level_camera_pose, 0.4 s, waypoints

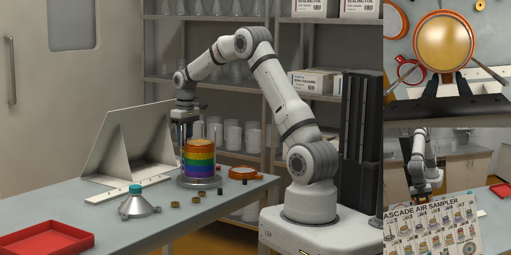R -22 480 2048, -1 100 0, -61 -1 -79, 36. Base. Camera 621, 0 20 98, 100 0 0
R494620762499600500439499421036 B500500500

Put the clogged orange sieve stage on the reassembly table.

R495621762499600500439499421000
